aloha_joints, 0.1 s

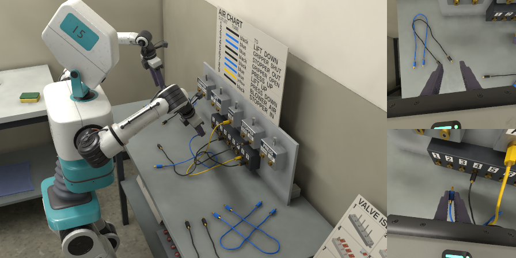R joints 116 -1 -128 85 -88 37 80, 576 80 948, 47 26 -84, 21 -96 -18, 14. L joints 138 63 -123 106 -79 84 46, 479 351 1079, 27 4 -96, 14 -99 0, 45. Torso joints 361. Base. Camera -124 -1472 2010, 34 78 -52, 92 -39 1
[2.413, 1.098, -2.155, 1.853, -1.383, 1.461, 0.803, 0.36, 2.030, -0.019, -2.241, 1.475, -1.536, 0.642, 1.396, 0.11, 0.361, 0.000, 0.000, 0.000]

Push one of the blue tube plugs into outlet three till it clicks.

[2.411, 1.100, -2.156, 1.855, -1.385, 1.458, 0.803, 0.36, 1.941, -0.083, -2.225, 1.318, -1.579, 0.732, 1.534, 0.00, 0.362, 0.000, 0.000, 0.000]
